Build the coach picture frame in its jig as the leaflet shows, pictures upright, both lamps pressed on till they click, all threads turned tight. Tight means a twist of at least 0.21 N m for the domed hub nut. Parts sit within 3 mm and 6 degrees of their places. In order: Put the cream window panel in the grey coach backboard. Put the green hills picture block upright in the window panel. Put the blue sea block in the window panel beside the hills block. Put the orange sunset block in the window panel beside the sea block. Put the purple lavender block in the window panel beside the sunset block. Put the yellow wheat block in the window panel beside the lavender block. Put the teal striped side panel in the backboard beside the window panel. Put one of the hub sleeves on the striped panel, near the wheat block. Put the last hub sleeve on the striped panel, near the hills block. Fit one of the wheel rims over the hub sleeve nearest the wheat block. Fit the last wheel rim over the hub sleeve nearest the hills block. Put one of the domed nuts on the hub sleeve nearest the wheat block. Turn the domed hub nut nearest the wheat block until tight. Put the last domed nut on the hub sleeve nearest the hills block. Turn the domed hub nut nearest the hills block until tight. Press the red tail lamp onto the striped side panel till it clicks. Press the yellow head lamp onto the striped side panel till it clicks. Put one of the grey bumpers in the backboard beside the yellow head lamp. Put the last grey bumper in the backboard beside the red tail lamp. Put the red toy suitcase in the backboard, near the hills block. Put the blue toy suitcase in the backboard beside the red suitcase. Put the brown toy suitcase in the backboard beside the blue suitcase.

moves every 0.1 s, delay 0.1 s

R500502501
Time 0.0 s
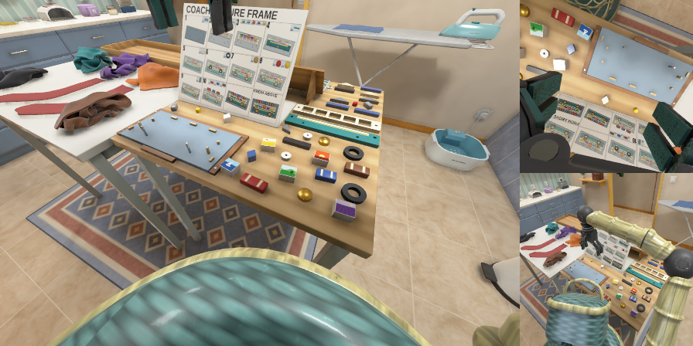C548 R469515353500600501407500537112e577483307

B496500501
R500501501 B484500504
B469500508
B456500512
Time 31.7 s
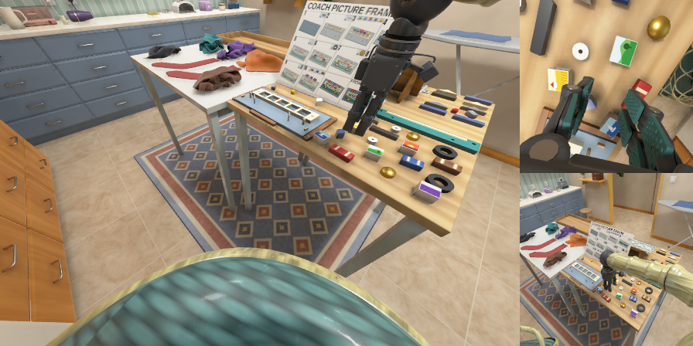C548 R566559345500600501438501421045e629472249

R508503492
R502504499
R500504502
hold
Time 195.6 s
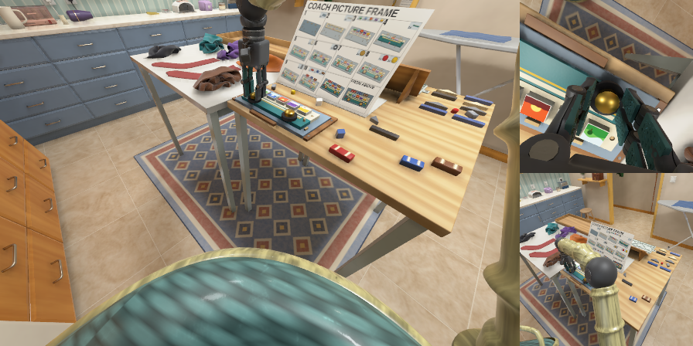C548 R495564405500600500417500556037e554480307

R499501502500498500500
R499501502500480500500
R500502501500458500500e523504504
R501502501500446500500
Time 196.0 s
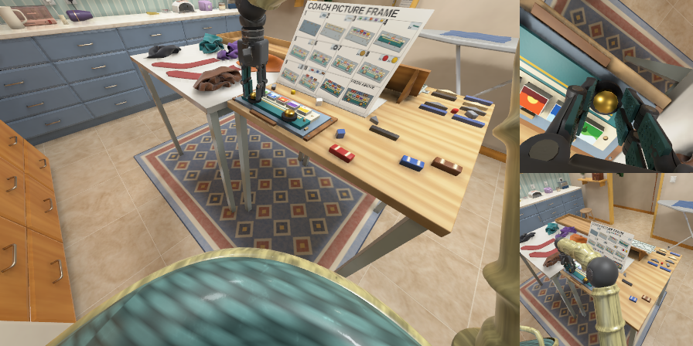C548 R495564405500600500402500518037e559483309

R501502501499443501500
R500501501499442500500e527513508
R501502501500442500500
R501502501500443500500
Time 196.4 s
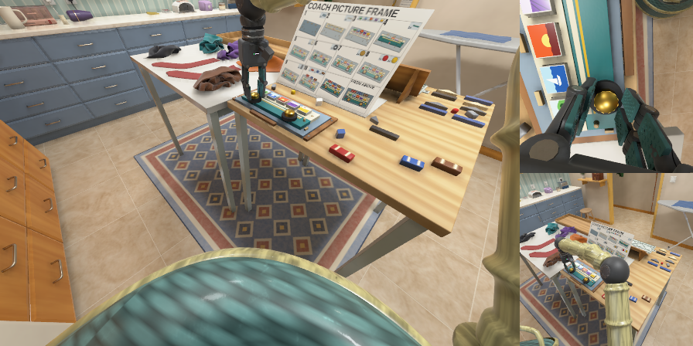C548 R495564405500600500422500437037e570491315

R499502501500443500500e521514508
R499502501499442500500
R501503501499442501500e518516508
R500501501500444501500
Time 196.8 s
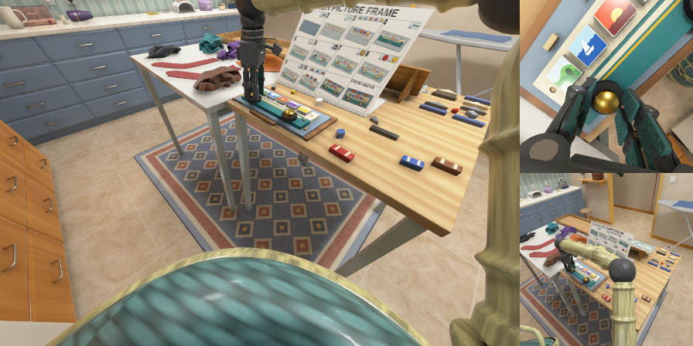C548 R494564405500600500487500401037e578500321

R501501501500445500500e515514507
R500502501500445500500
R500503502500445500500e511514506
R500502501500445500500
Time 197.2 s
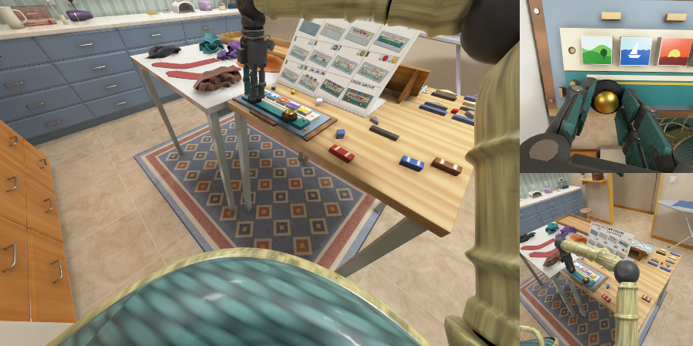C548 R495564405500600501571500430037e583508326

R500502501499445500500e509514505
R500502501499445500500
R500503501500445500500e508513505
R500502501500446501500
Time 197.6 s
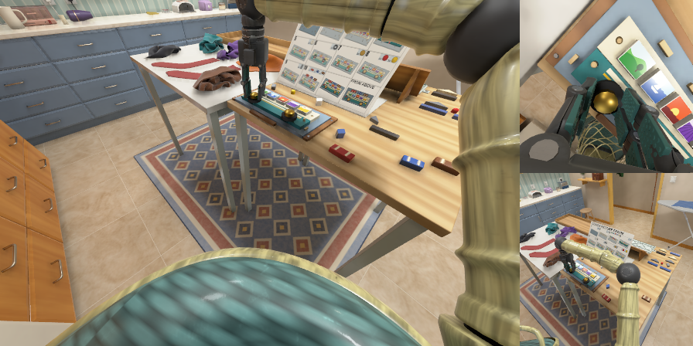C548 R495564405500600500600500494037e586516330

R500502501500447500500e506511504
R500501501500454500462
R500502501500473500500
hold
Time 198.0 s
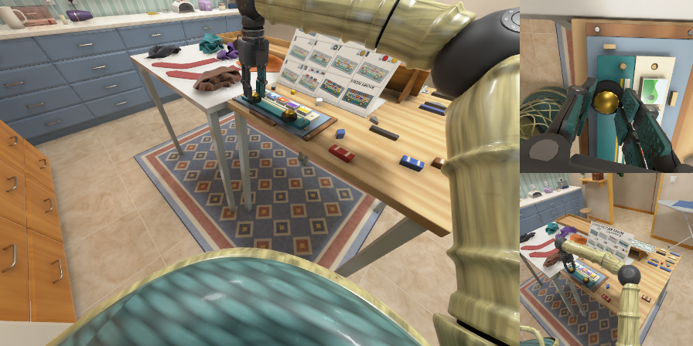C548 R495564405500600500584500554029e588522332

hold
R500502501499507500500
R500502501499526500500e499488494
R500502501500544500500e498483492
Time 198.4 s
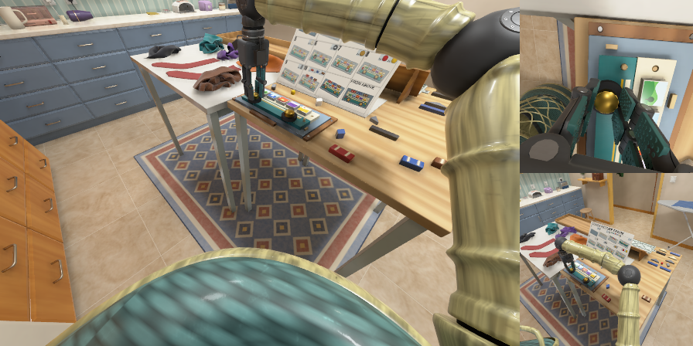C548 R495564405500600500595500531029e587521331

R500502501500553500500
R500502501500555500500e496476489
R500502501500555499500
R500502501500554499500e493476488
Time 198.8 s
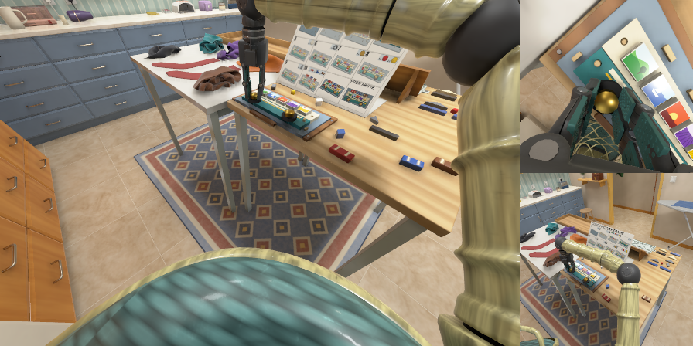C548 R494564405500600500588500453029e585513328

R500502501500555499500
R500502501500555499500e491474486
R500502501500555499500
R500502501499555500500e488474485
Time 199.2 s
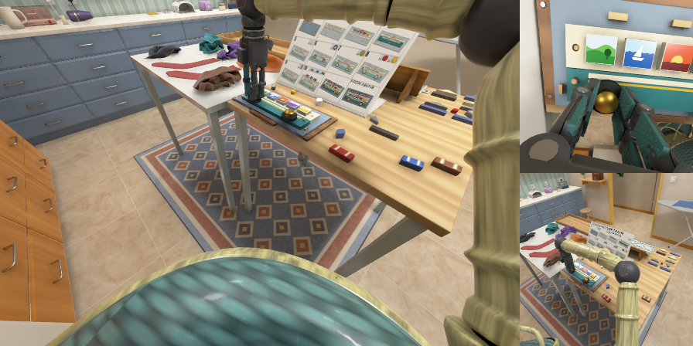C548 R494564405500600500535501406029e582505324

R500502501499556500500
R500502501499557499500e485473484
R500502501499557499500
R500502501500557499500e481473482
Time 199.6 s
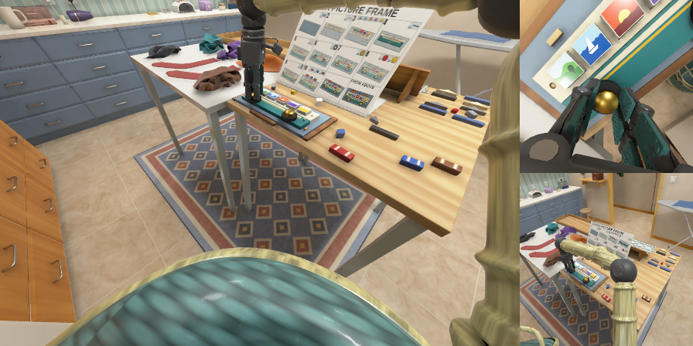C548 R494564405500600500454500411029e576496319

R500502501500558499500
R500502502500558499500
R500502502500557499500e476473480
R500502502500557499500
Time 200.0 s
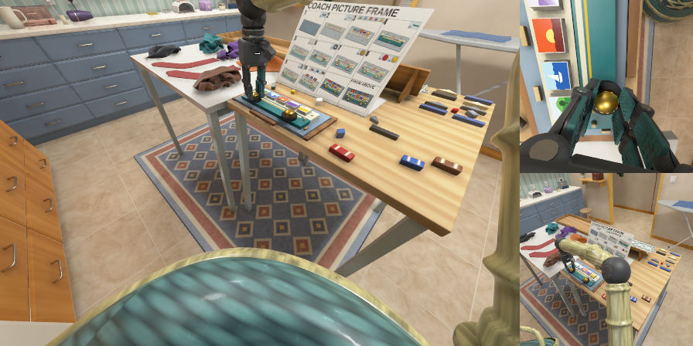C548 R494564405500600500401500488029e566488313

R501502502500558499500
R501502502500558499500e470477478
R501502502500543499500
R501502502500520499500
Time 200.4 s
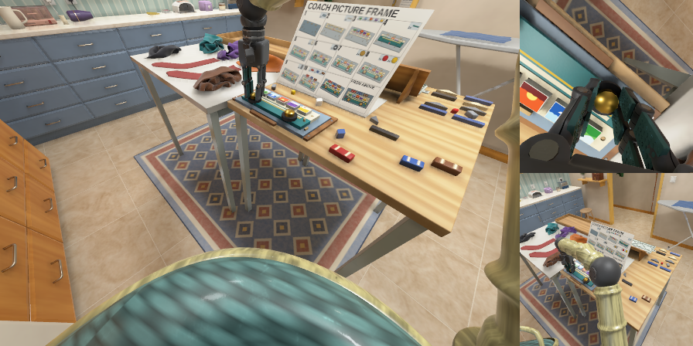C548 R494564405500600500414500551029e556481308

hold
hold
R501502501500502500510
R501502501500502500508
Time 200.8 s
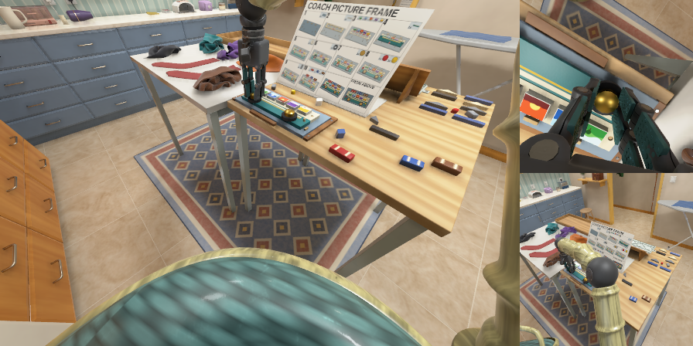C548 R495564405500600500416500554034e555481307

hold
R500501501
R500499501
R500493501
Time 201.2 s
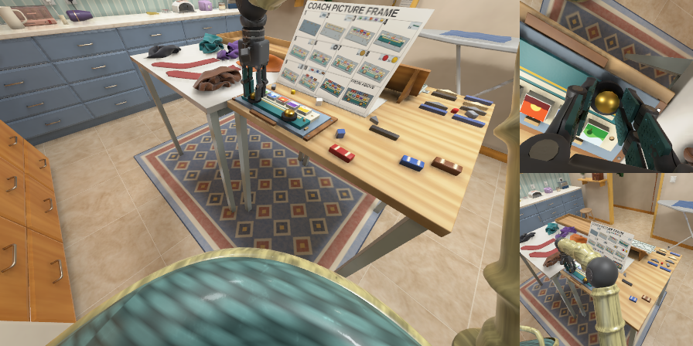C548 R495563405500600500417500555037e555481307

R504487499500499500500
R516487494500496500500
R530490488500492500500
R543495483500488500500e541482475
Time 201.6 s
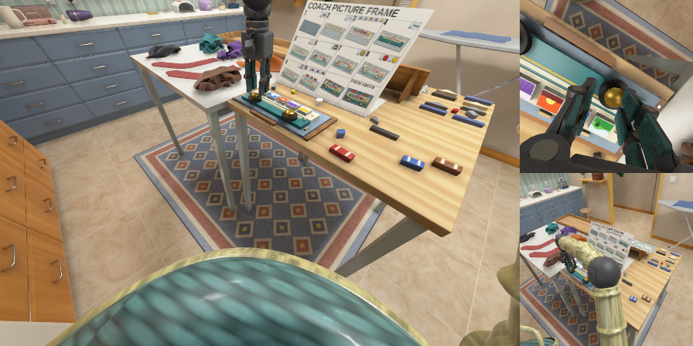C548 R504558401500600501412500548037e560477303

R550498479499485500490e550484473
R556499477499483500500e553485470
R557499476499483500500e553487466
R557498475500482500500e553490465
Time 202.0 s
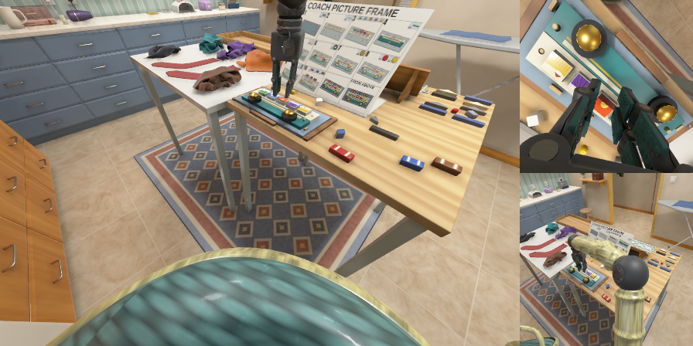C548 R527557391500600500403500525027e583473294

R558499476500482500500e553494464
R558499476499482500500e552497464
R559500478499483500500e550500465
R560499480499483499500e549503464
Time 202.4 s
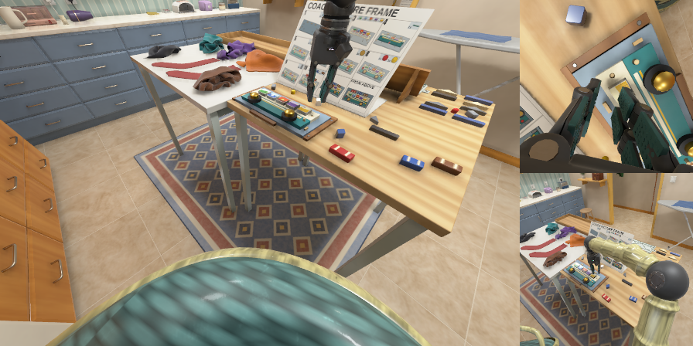C548 R549556382499600501400499502027e607474282

R560499481499482499500e547507464
R560499483499482500500e545509465
R562499486499483500500e543511466
R563499489499483499500e541514467
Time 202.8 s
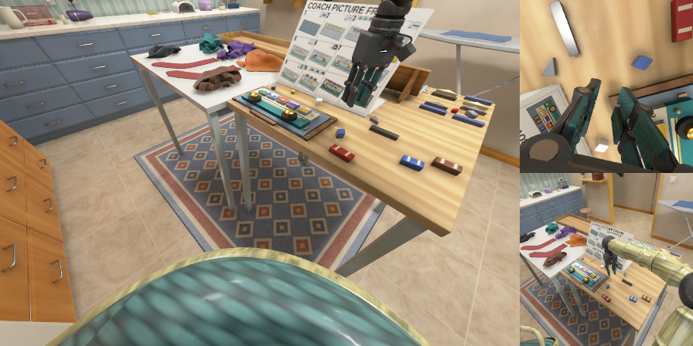C548 R579555374499600500404499473027e627480270

R563500491499482499500e538516469
R563500496500482499500e534517473
R563501501500483500500e530518478
R562502507499483500500e526519484
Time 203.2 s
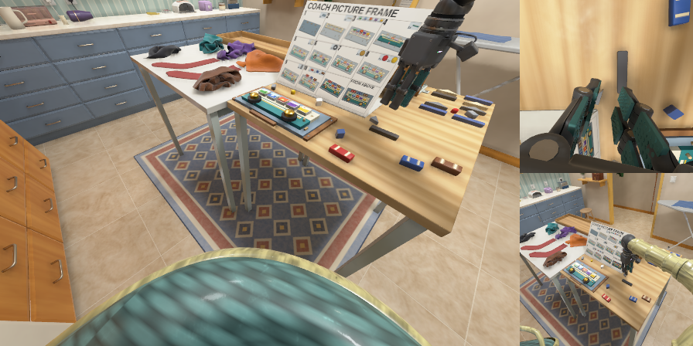C548 R602554372499600501413500451027e643489261

R562503513499482499500e521518491
R561504519500482499500e516517498
R559505524500483499500e513517503
R557505528500483499500e509517510
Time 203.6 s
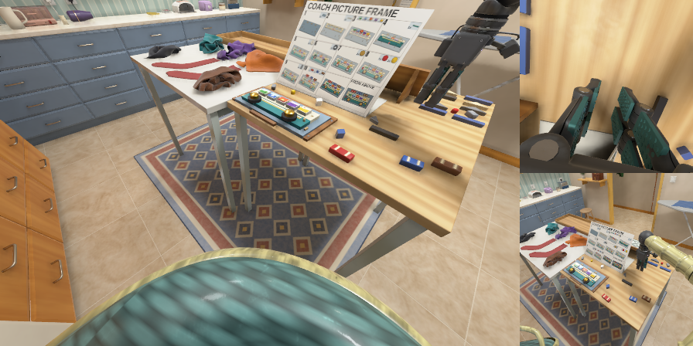C548 R632556380499600500431499428027e650499263

R556506532500482499500e505516515
R554506533500483499500e502516519
R550506533500484499500
R544506529501485499500
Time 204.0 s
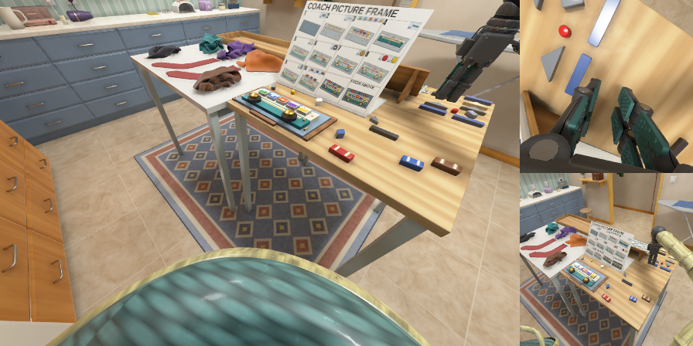C548 R654557393499600499451499413027e651508275

R537505525501488499500
R528504520501491499500
R519504515500494499500
R509504509500497499500
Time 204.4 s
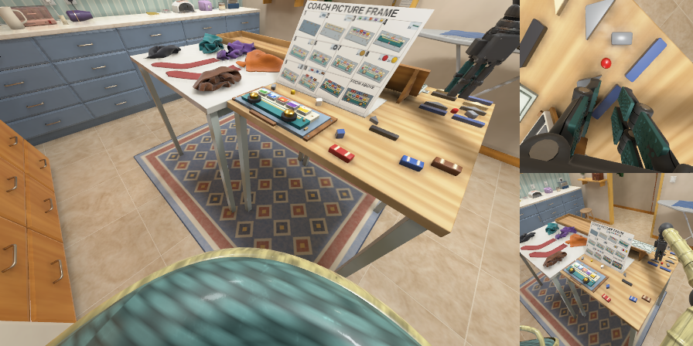C548 R665559400499600500462499407027e649514284

R503504505
R500504502
hold
hold
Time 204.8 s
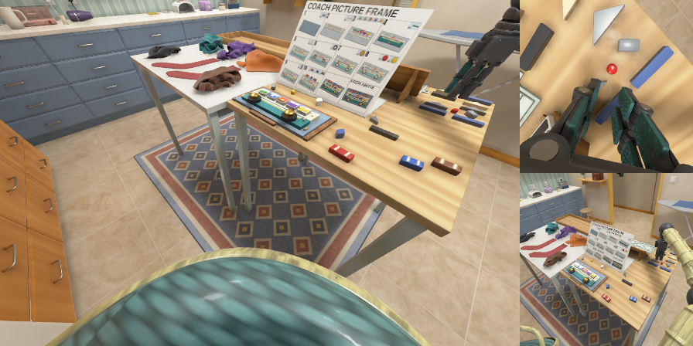C548 R665560400500600500462500407027e649514284

hold
R506504499500505500500
R513508497500512500500e508498486
R519513494500518500500e510500484
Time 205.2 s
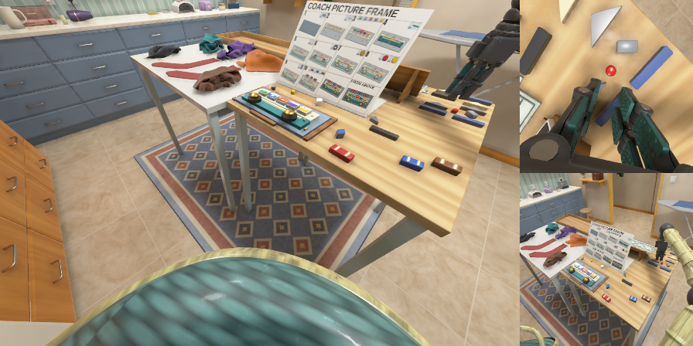C548 R669561399500600500452500413027e650515284

R520518494500521500500e510499483
R514522496500517500500e509499485
R506524499500511500500e508499487
R502521501e507499488
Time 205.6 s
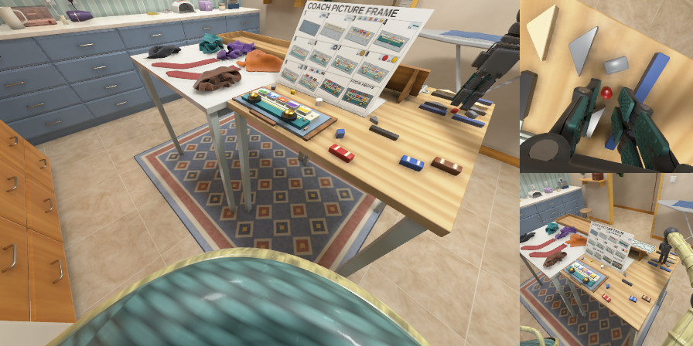C548 R674569397500600500434500425027e653517281

R500514501500502500473e506498489
R499507501
hold
hold
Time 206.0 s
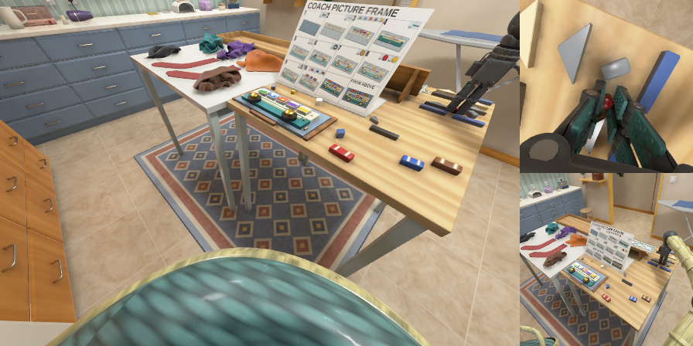C548 R673572397500600500433500426013e654518281

hold
hold
R501493502
R501484502
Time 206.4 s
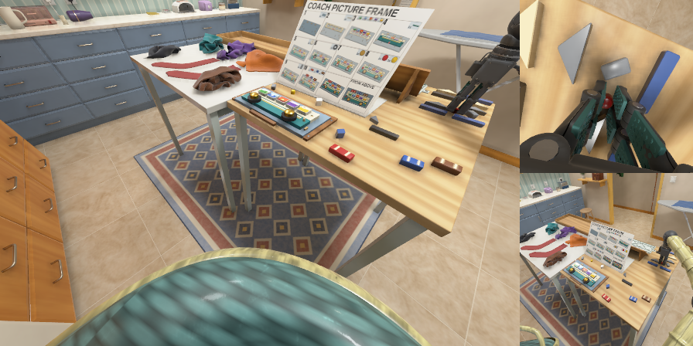C548 R674570397500600501433500426013e653518281

R500475501500498500500
R496472500499497500500
R483473495499495500500
R466478489500492499500e503478473
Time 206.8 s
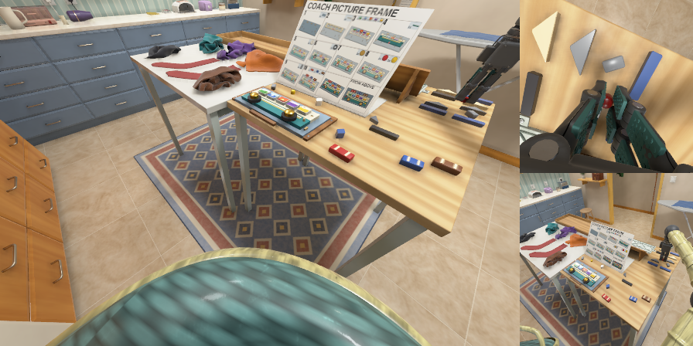C548 R669558395500600500438500422013e650513280

R452486483500491499500e507479465
R445494480500491501500
R442499480499490501500
R441499479499490501500
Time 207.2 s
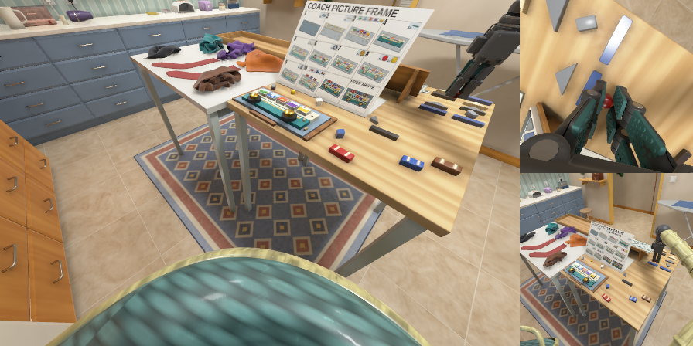C548 R645555386501600501450501414013e652506270

R440498480499490501500e501485476
R440496480499491501500e500487479
R441495481499491501500
R440495483499490501500
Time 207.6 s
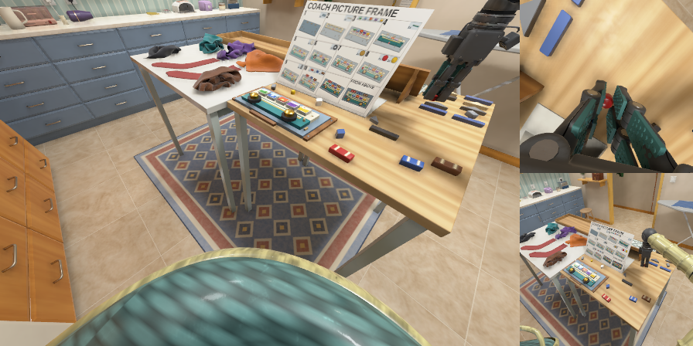C548 R623553378501600501460501408013e651500264

R439496491499490501500
R438498499499490502500e486486505
R438500509499490501500e482489515
R438502515500491501500e477489522
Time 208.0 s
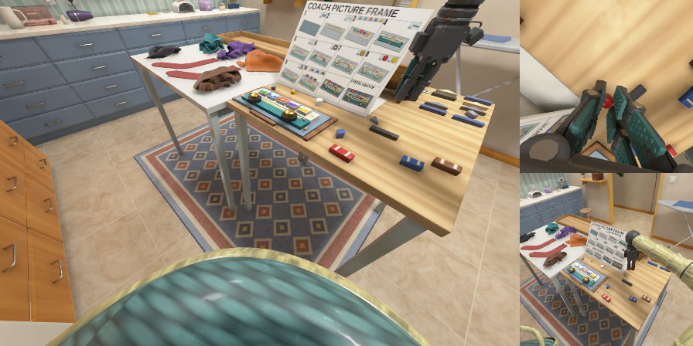C548 R597551376501600500475500403013e644495269

R439504520500491501500e474489526
R441505523500490501500e471490528
R442505525500490501500e469492530
R441505525500490501500e467494530
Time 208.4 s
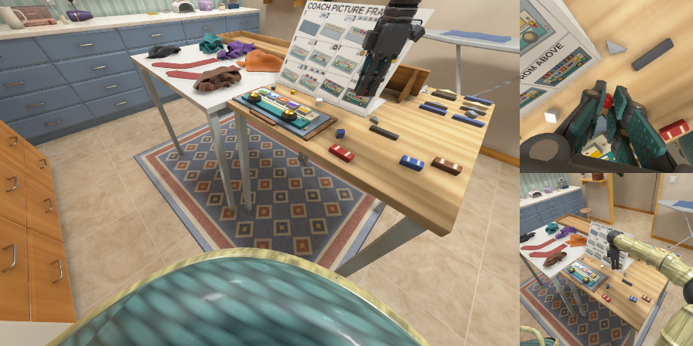C548 R568552386500600500491500400013e631492283

R442505526500491500500e466495530
R442506525501491500500e464496529
R442506525501490501500e463497528
R442505525500490501500e461499528
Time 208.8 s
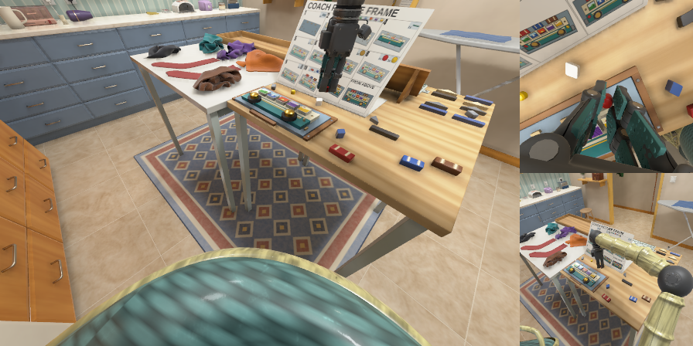C548 R546553394500600500503500400013e615493299

R442505526500490501500e459500528
R442507526501491500500e457502526
R443506525501491500500e455503525
R443505525500490500500e453505524
